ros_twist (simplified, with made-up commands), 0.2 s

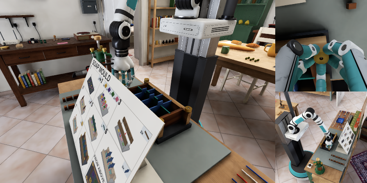R 534 107 110, 0 0 -100, -88 -48 0, 20, tips 0 -17 146, 18 -6 146, 11 15 146, -11 15 146, -18 -6 146. Base. Camera 782 674 441, -43 -74 -52, -86 50 0

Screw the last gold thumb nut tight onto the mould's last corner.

twist: {linear: {x: 0.001, y: -0.001, z: 0.005}, angular: {x: -0.01, y: 0.00, z: 0.03}}
gripper: {position: 0.005}
thumb: {thumb_x: 0.000, thumb_y: -0.016, thumb_z: 0.011}
index: {index_x: 0.026, index_y: -0.002, index_z: 0.015}
middle: {middle_x: 0.019, middle_y: 0.012, middle_z: 0.015}
ring: {ring_x: -0.011, ring_y: 0.020, ring_z: 0.015}
little: {little_x: -0.026, little_y: -0.006, little_z: 0.020}
cmd_vel: {linear: {x: 0.000, y: 0.000}, angular: {z: 0.00}}
